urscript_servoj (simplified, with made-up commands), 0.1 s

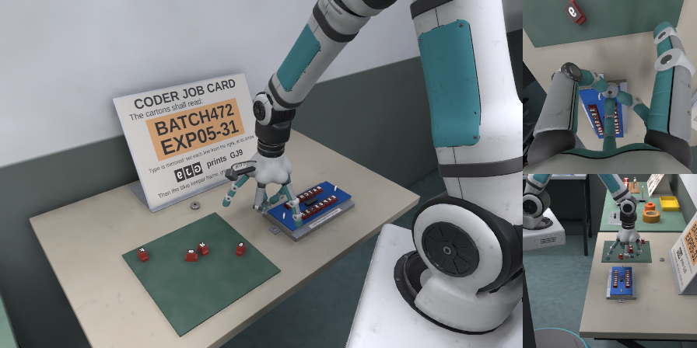R joints 30 21 124 1 35 54, 429 -212 66, 0 1 -100, 9 -100 -1, 21, tips 0 -18 132, 90 -29 145, 11 15 133, -12 15 132, -89 -29 145. Torso joints 701. Camera 174 427 604, 33 -77 -55, -90 -43 6
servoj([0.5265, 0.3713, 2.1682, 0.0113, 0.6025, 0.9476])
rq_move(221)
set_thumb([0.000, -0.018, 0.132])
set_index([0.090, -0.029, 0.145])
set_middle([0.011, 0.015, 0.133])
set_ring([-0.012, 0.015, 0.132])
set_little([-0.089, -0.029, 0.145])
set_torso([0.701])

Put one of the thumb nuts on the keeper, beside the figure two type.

servoj([0.6065, 0.3593, 2.2194, -0.0040, 0.5623, 1.0077])
rq_move(245)
set_thumb([0.000, -0.012, 0.128])
set_middle([0.008, 0.011, 0.129])
set_ring([-0.008, 0.012, 0.130])
set_little([-0.089, -0.030, 0.145])
